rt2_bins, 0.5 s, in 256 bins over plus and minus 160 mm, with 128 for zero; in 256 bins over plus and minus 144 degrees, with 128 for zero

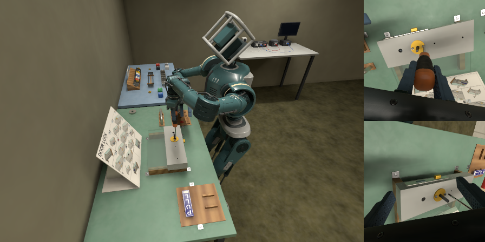R 276 -10 172, 0 53 -85, -31 81 50, 110. L 360 142 274, 1 0 -100, 43 90 1, 28. Base. Camera 430 1019 887, -10 -80 -59, -99 13 -1

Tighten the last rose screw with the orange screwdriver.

0 128 128 128 128 128 128 0 132 130 128 128 128 143 255 128 128 128
